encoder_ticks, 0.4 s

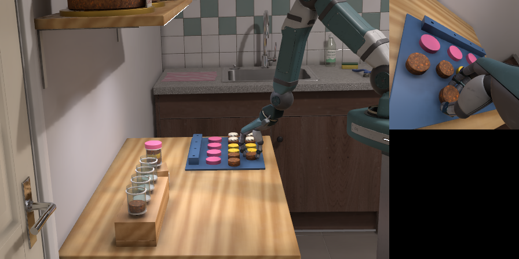R joints 66 41 127 -24 0, 269 -430 28, 0 0 -100, 42 -91 0, 34, tips 15 23 124, 21 72 126, 4 72 125. Torso joints 696. Base. Camera 1238 1236 643, -40 -88 -26, -91 42 -3
2797,2509,3489,1772,2042,34,15,23,124,21,72,126,4,72,125,696,0,0,2048

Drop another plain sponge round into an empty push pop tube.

2791,2484,3500,1786,2048,17,16,30,123,20,66,125,4,68,124,696,0,0,2048
